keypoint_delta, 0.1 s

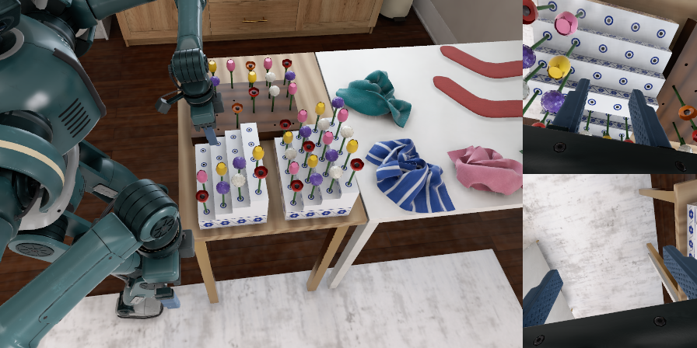R -130 627 223, 0 100 0, -12 0 99, 110. L -97 713 599, 14 99 1, -13 1 99, 44. Base. Camera 945, 3 83 56, 100 -3 0

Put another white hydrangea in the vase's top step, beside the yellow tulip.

R500500500 L518497550499500501500500501 B500500500
